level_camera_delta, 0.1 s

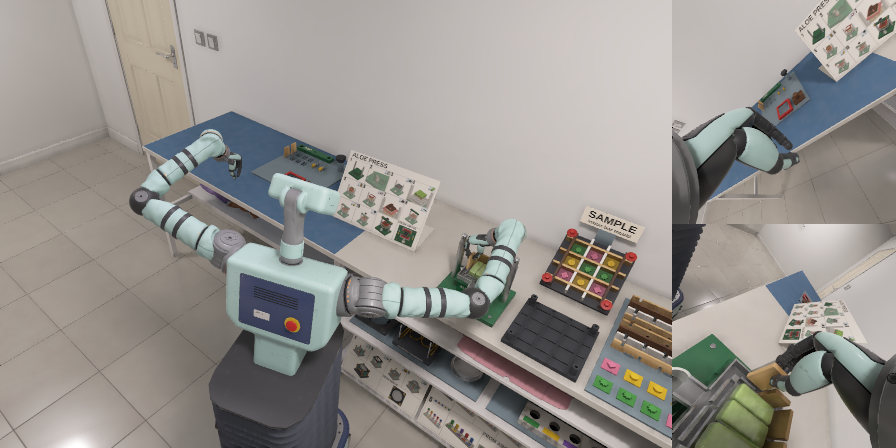R 509 1075 1240, 2 99 12, -74 -6 67, 3, tips 12 32 104, 21 47 105, 6 48 105. L -344 926 1493, 0 100 0, -44 0 -90, 1, tips 13 -29 104, 13 -49 105, 6 -37 62. Base. Camera 1240, 2 61 79, 100 -3 0

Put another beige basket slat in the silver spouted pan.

R500502500500501500497t502515494i498492497m499493496 L500500500500500500499t500500500i500500500m500500500 B500500500
